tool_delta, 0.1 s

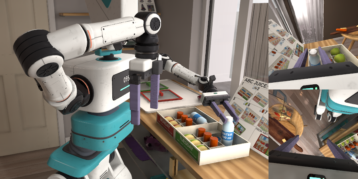R 35 296 739, 0 100 0, 44 0 90, 128. L 422 460 1067, 25 37 -89, -96 0 -27, 48. Base. Camera 1394, 0 29 96, 100 0 0

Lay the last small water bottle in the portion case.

L500500500500500500452 B500500500
